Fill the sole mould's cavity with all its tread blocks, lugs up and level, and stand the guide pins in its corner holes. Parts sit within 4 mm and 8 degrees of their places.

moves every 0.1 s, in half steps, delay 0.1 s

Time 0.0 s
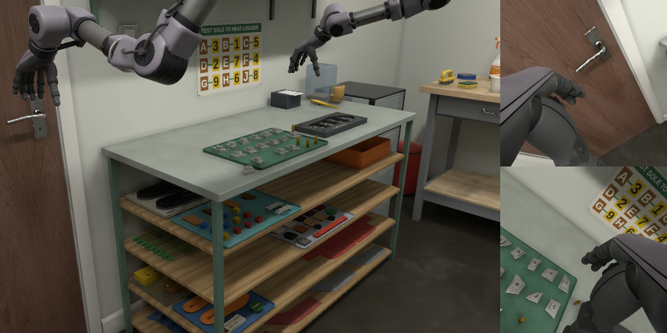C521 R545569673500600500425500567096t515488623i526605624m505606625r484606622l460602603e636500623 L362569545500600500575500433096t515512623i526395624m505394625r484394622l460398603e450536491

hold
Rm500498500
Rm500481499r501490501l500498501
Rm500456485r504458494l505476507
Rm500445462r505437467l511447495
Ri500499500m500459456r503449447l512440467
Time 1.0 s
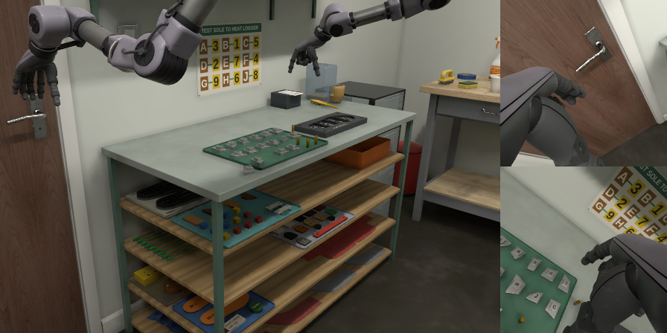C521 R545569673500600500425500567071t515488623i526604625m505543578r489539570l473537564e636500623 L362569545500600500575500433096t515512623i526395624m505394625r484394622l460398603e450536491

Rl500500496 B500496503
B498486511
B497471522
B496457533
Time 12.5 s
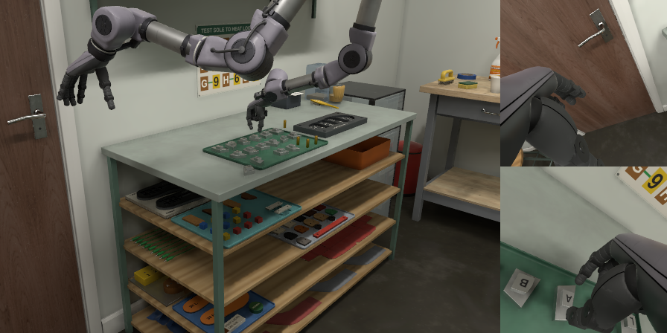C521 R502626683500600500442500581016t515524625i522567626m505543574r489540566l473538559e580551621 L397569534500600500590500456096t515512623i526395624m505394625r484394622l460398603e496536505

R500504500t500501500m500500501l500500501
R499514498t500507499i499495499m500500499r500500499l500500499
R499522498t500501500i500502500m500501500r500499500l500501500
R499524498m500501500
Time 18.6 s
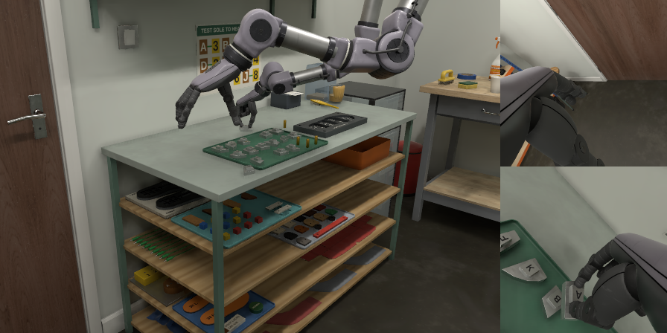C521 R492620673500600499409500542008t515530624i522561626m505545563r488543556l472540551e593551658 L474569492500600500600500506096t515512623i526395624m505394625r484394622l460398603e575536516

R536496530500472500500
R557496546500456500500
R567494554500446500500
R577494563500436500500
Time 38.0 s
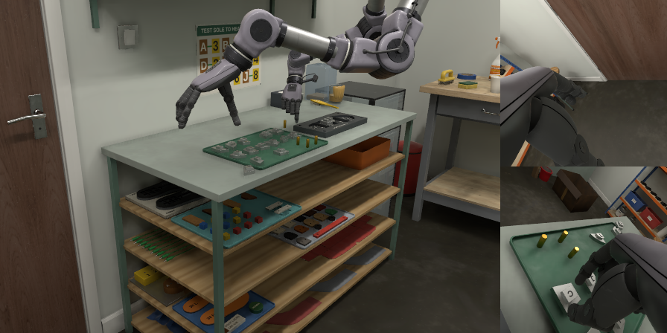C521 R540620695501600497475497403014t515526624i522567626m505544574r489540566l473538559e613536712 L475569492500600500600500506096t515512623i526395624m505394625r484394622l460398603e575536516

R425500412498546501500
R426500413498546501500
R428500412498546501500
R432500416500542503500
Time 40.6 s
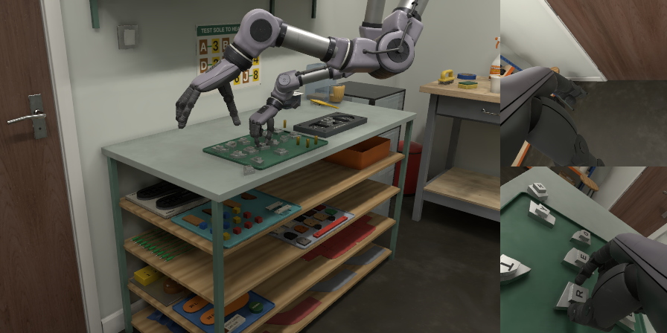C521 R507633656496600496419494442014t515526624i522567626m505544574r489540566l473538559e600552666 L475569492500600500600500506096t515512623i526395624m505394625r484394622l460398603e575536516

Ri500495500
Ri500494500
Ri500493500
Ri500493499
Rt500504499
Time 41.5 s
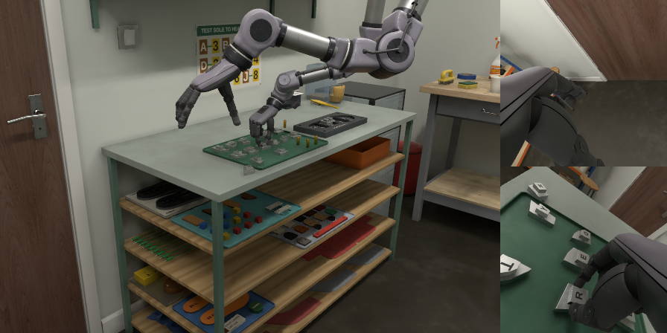C521 R507633656496600496419494442010t514528624i522561626m505544572r489540564l473538557e600552666 L475569492500600500600500506096t515512623i526395624m505394625r484394622l460398603e575536516

R500500500m500500497r500500497l500500498
R500498500i499490497m500500497l500500498
R500496500m500500497r500500497l500500498
R500494500
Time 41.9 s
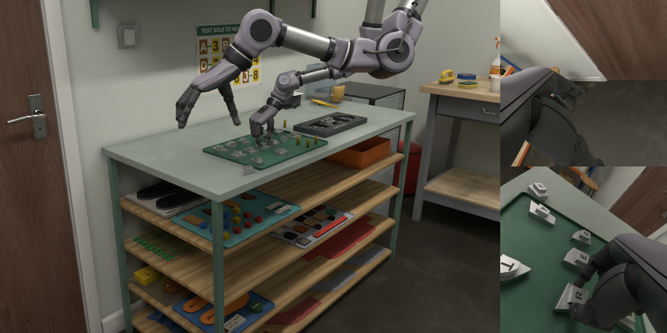C521 R507633656496600496419494442009t514528624i522561626m505544568r489540561l473538555e600552666 L475569492500600500600500506096t515512623i526395624m505394625r484394622l460398603e575536516

R500488500t502509498m500500497r500501497l500501498
R500476500
R500462500m500500497r500501498l500501498
R500452500
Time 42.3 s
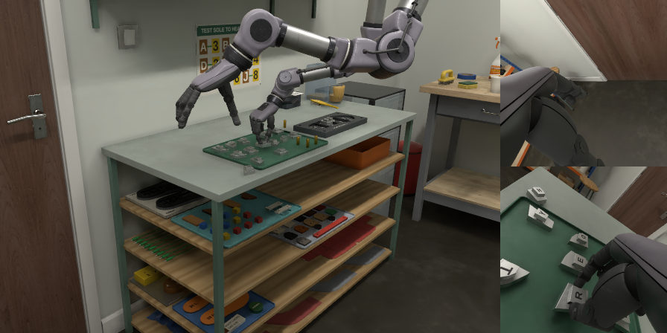C521 R507629656496600496419494442009t515528624i522561626m505544565r488541557l473539553e601552666 L475569492500600500600500506096t515512623i526395624m505394625r484394622l460398603e575536516

R498448501
R500460500m500501499r500501499l500501499
R500480500
R499494498
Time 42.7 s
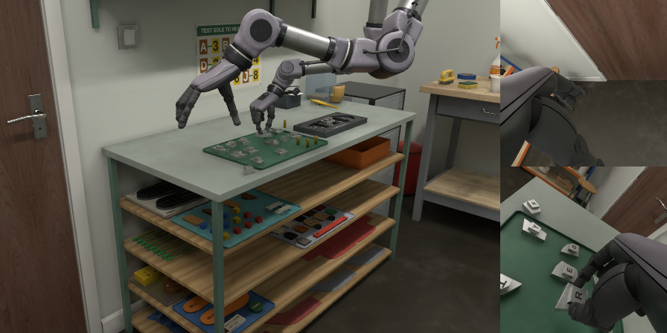C521 R507620656496600496419494442010t515528624i522561626m505545563r488542556l472540551e605552666 L475569492500600500600500506096t515512623i526395624m505394625r484394622l460398603e575536516

hold
hold
hold
R511498509500514500500
R522496520500528500500
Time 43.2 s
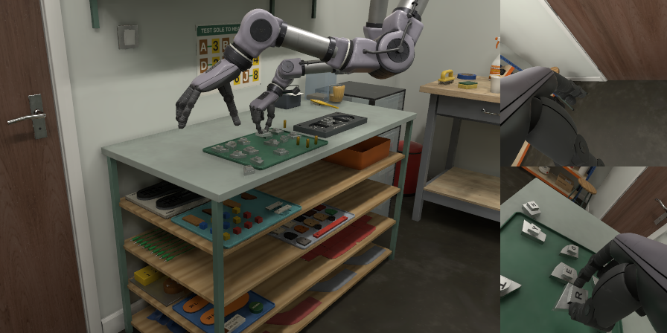C521 R507620656496600496419494442010t515528624i522561626m505545563r488542556l472540551e605552666 L475569492500600500600500506096t515512623i526395624m505394625r484394622l460398603e575536516

R537498531502544499500
R542496538502554499500
R547494544500564500500
R553494547500570500500
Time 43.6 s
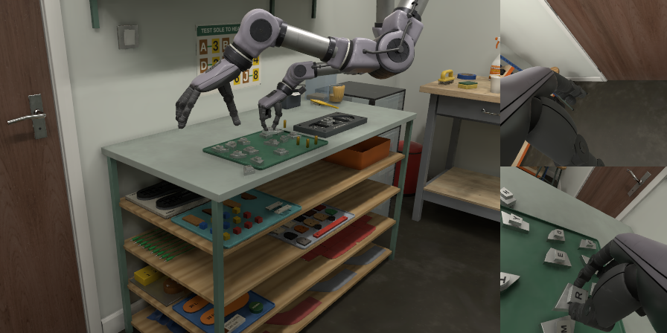C521 R515619663496600497404495472010t515528624i522561626m505545563r488542556l472540551e615551665 L475569492500600500600500506096t515512623i526395624m505394625r484394622l460398603e575536516

R554494551500574500500
R555494550503574500500
R554494551503574500500
R554496548503574500500
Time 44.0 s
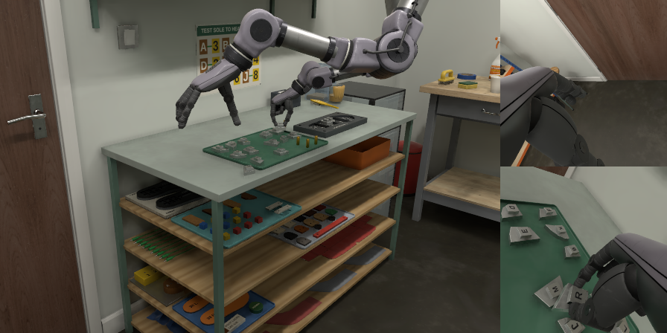C521 R526618673495600500403495522010t515528624i522561626m505545563r488542556l472540551e628548661 L475569492500600500600500506096t515512623i526395624m505394625r484394622l460398603e575536516

R554498551502576499500
R554498551502574499500
R554498551503572500500
R554500551503574500500
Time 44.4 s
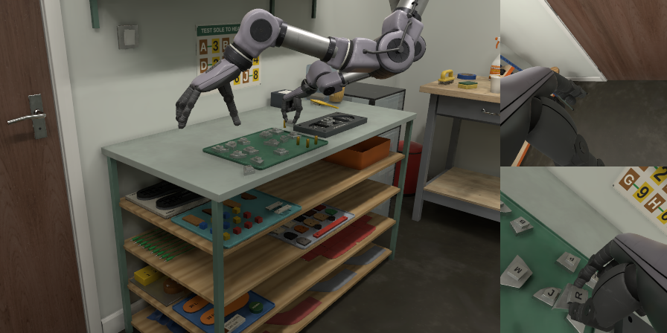C521 R537617683496600502427496568010t515528624i522560626m505545563r488542556l472540551e634546659 L475569492500600500600500506096t515512623i526395624m505394625r484394622l460398603e575536516

R555500553502574499500
R552500553502574499500
R555500553500574497500
R554500551500574497500
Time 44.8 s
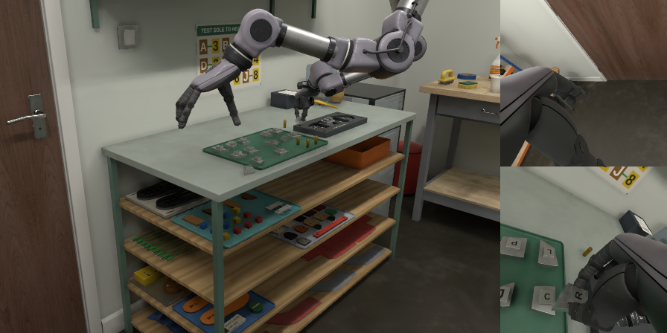C521 R548617694497600504470495595010t515528624i522560626m505545563r488542556l472540551e635546661 L475569492500600500600500506096t515512623i526395624m505394625r484394622l460398603e575536516

R555500553502574499500
R554500554502574499500
R555500553500574497500
R552500553500574497500
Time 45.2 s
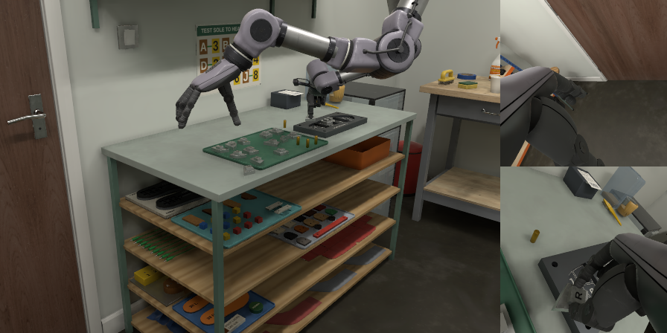C521 R559617705499600504522496598010t515528624i522560626m505545563r488542556l472540551e633546667 L475569492500600500600500506096t515512623i526395624m505394625r484394622l460398603e575536516

R553500550500570497500
R551502548499570498500
R545506543499562498500
R538514539500554497500
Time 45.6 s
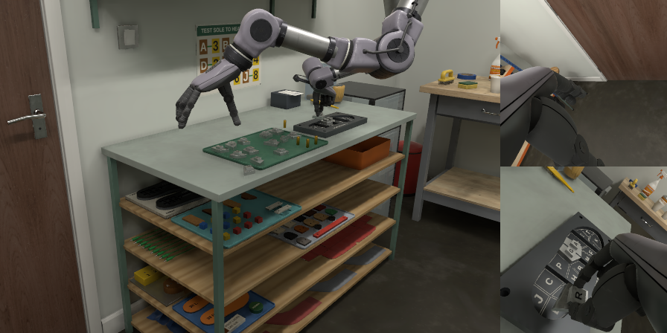C521 R570617715501600504565497576010t515528624i522560626m505545563r488542556l472540551e630546679 L475569492500600500600500506096t515512623i526395624m505394625r484394622l460398603e575536516

R528528526500536497500
R514538514499520498500
R505538503
R501530502
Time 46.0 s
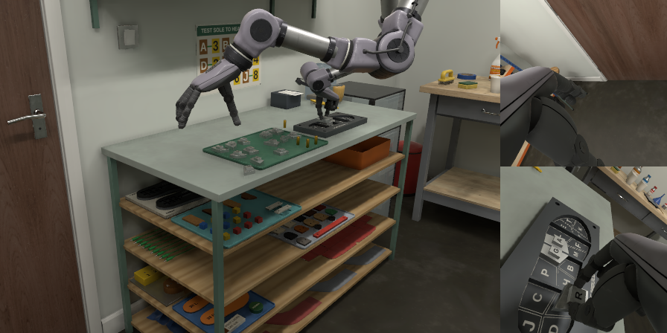C521 R575624719502600503581496559010t515528624i522560626m505545563r488542556l472540551e627545687 L475569492500600500600500506096t515512623i526395624m505394625r484394622l460398603e575536516

R502516499
R500506500
hold
hold
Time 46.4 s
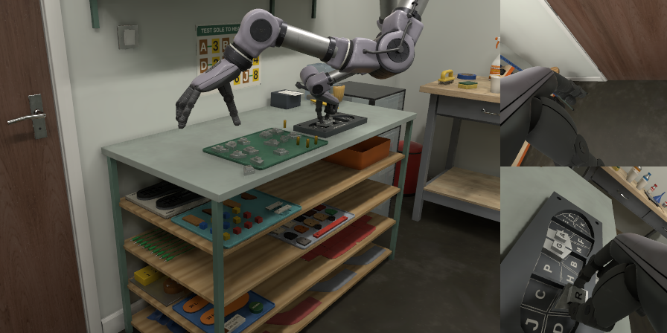C521 R575627719503600503580496559010t515528624i522560626m505545563r488542556l472540551e625546686 L475569492500600500600500506096t515512623i526395624m505394625r484394622l460398603e575536516

hold
R500502500499500498500
R500504500
R498508501499500498500
R500508500
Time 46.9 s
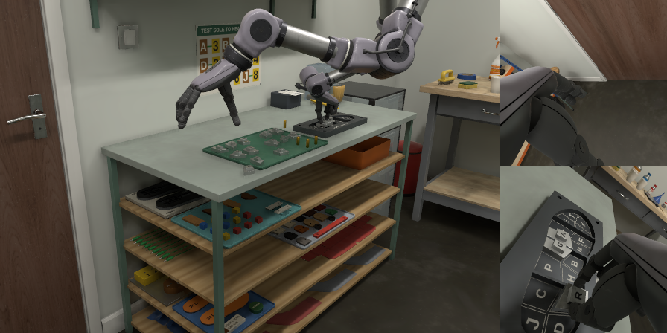C521 R575627719503600503580496559010t515528624i522560626m505545563r488542556l472540551e624546686 L475569492500600500600500506096t515512623i526395624m505394625r484394622l460398603e575536516

R503510500
R503508500
R503508500
R503508500
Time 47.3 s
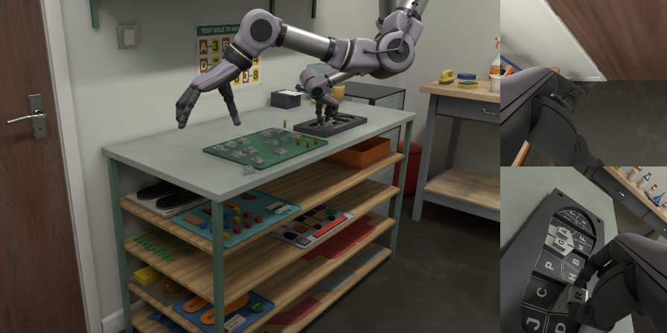C521 R575629719504600502580496559010t515528624i522561626m505545563r488542556l472540551e624546685 L475569492500600500600500506096t515512623i526395624m505394625r484394622l460398603e575536516

R503508500
R500506500
R503504500
R506502500
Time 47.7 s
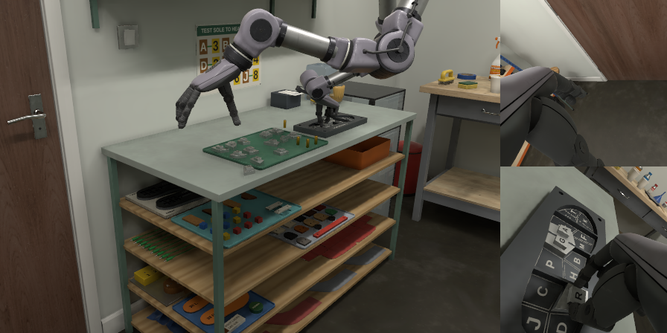C521 R575631719504600502580496559010t515528624i522560626m505545563r488542556l472540551e623546685 L475569492500600500600500506096t515512623i526395624m505394625r484394622l460398603e575536516

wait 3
Rt501505499i500496499
Rt500501500i500501500
Rt500499500
hold
Rt500499500i500502500
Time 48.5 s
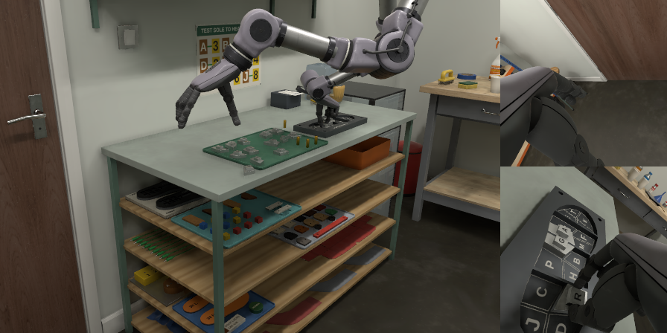C521 R576631720503600502580496559012t514525625i522560625m505545563r488542556l472540551e624546685 L475569492500600500600500506096t515512623i526395624m505394625r484394622l460398603e575536516

R502502499i500503500
Rt500498500i500505501
R500502500i500505501
Rt500498500i500506501
hold
Rt500501500i500506501
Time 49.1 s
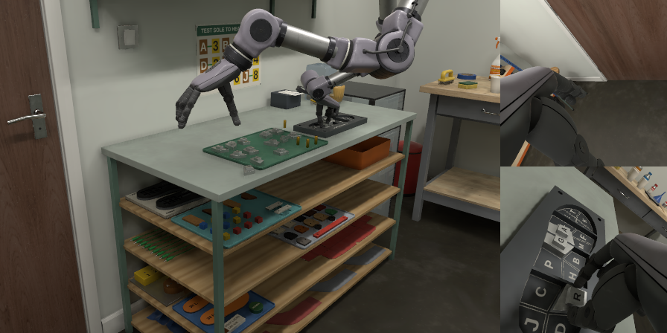C521 R576631719504600502580496559017t514523624i522564626m505545563r488542556l472540551e624546685 L475569492500600500600500506096t515512623i526395624m505394625r484394622l460398603e575536516

R500498500i500501500m500500501r500500501l500500501
R500492500t501502500i500499500
R500484500i500498500
R500476500t500502500i500500499m500499504r500498504l500498503
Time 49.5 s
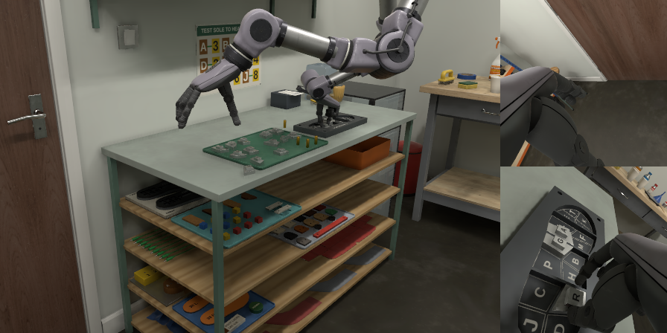C521 R576630719503600502580496559017t515524624i522566626m505545563r488542557l472540552e624546685 L475569492500600500600500506096t515512623i526395624m505394625r484394622l460398603e575536516

R500468500t500502500i500501500m500499505r500499505l500499504
R501462502i500501500m500500506r500499505l500498505
R498458501m500500506r500499505l500499504
R500468500m500500505r500499504l500499503
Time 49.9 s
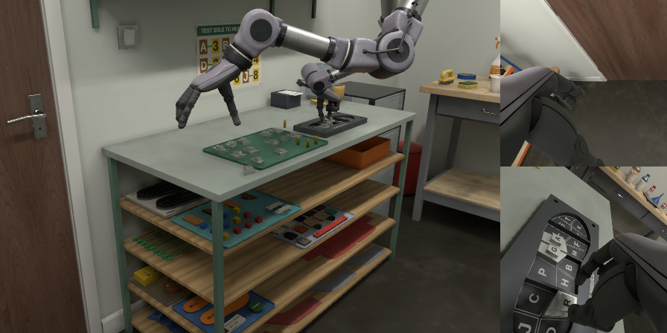C521 R576623719503600502580496559015t515526624i522567626m505544569r489541562l473538556e627545687 L475569492500600500600500506096t515512623i526395624m505394625r484394622l460398603e575536516

Rm500499504l500500502
Rr500500502
R500500500m500500501l500500501
hold
B500504502
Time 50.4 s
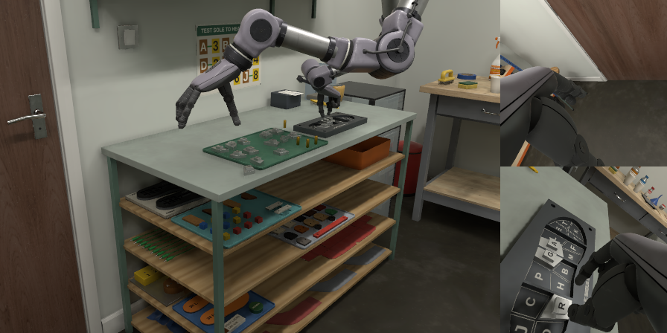C521 R576620719504600502580496559014t515526624i522567626m505543574r489540566l473538559e628544689 L475569492500600500600500506096t515512623i526395624m505394625r484394622l460398603e575536516

B500514510
B500528521
B499543532
B497554539
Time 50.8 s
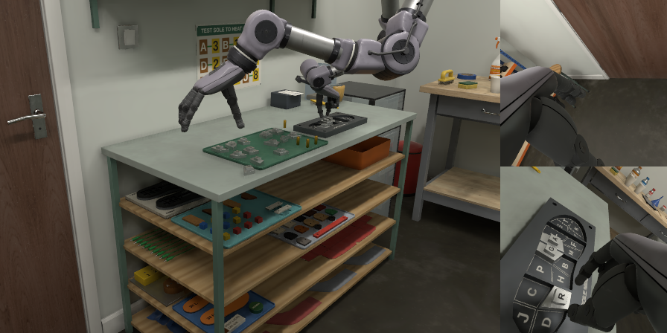C521 R574620714503600503579496561014t515526624i522567626m505544574r489540566l473538559e627543684 L478570484500600500600500509096t515512623i526395624m505394625r484394622l460398603e578536510

B496561545
B496563547
B497562547
B498556541
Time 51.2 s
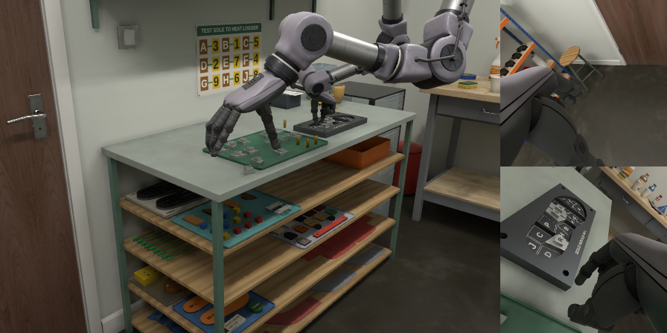C521 R564620684503600503571496571014t515526624i522567626m505544574r489540566l473538559e620544661 L497569444500600500598500521096t515512623i526395624m505394625r484394622l460398603e593536482

B498546534
B498533525
B499517514
hold
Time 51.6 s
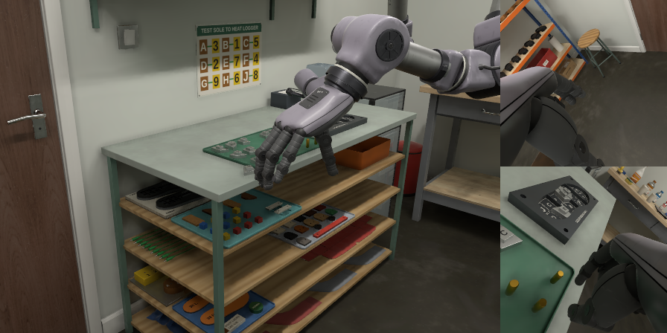C521 R559620657503600503563496577014t515526624i522567626m505544574r489540566l473538559e617544641 L517569412500600500595500531096t515512623i526395624m505394625r484394622l460398603e608536461

R497498505
hold
hold
hold
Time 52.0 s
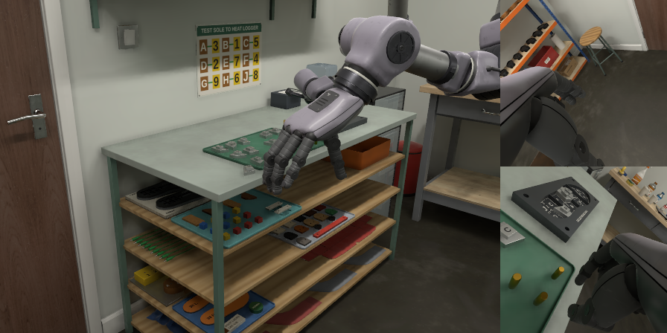C521 R559620657503600503563496578014t515526624i522567626m505544574r489540566l473538559e617544640 L519569411500600500595500531096t515512623i526395624m505394625r484394622l460398603e609536460

hold
R485500494500492500500
R466500487500482500500
R443500480500472500500
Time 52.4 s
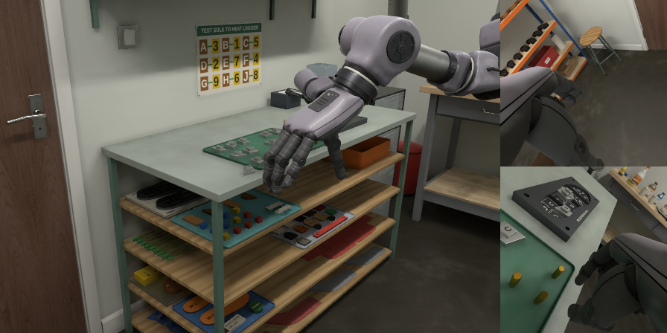C521 R558620656503600503561496579014t515526624i522567626m505544574r489540566l473538559e617544640 L519569411500600500595500531096t515512623i526395624m505394625r484394622l460398603e609536459

R431500474500464500500
R417500470501458502500
R406500467501452502500
R401500466501450502500
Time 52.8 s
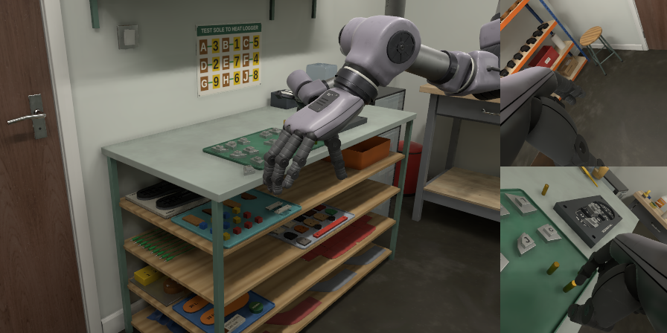C521 R544620651502600504540496591014t515526624i522567626m505544574r489540566l473538559e610548632 L519569411500600500595500531096t515512623i526395624m505394625r484394622l460398603e609536459

R399500465501448502500
R401500466501448502500
R401500463500448503500
R399500465500448503500
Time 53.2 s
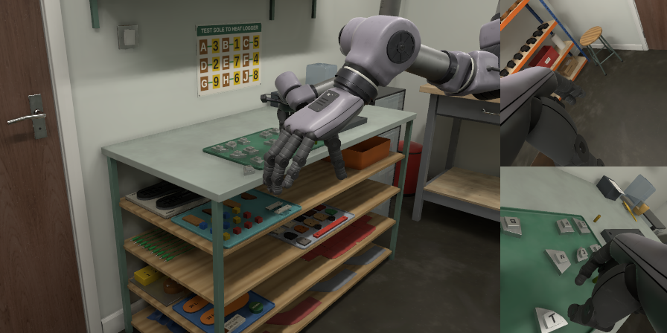C521 R524620644501600505505495600014t515526624i522567626m505544574r489540566l473538559e600550624 L519569411500600500595500531096t515512623i526395624m505394625r484394622l460398603e609536459

R399500465500448503500
R403500467500450503500
R412500470500454503500
R420504474500458503500
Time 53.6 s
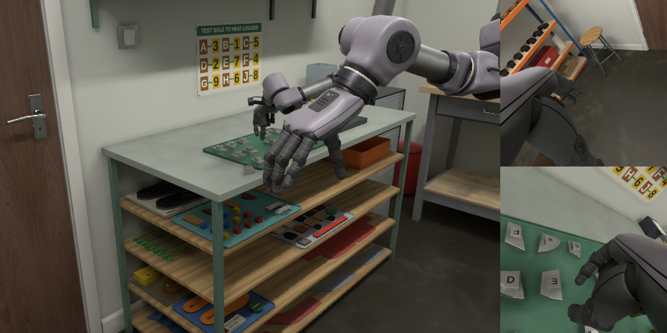C521 R503620637498600505470495595014t515526624i522567626m505544574r489540566l473538559e590551619 L519569411500600500595500531096t515512623i526395624m505394625r484394622l460398603e609536459

R431506477500464503500
R446514480498472501500
R461522485498480501500
R481528493498488501500
